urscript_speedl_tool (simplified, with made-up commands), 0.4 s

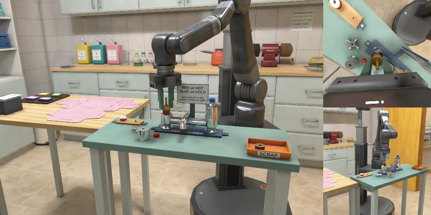R 11 257 940, 0 100 0, 88 0 48, 29. Camera 1175, -1 27 96, 100 3 0

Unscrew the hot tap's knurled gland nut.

speedl(in_tool([-0.001, -0.001, -0.001, 0.00, 0.00, -0.77]), a=5)
rq_move(211)
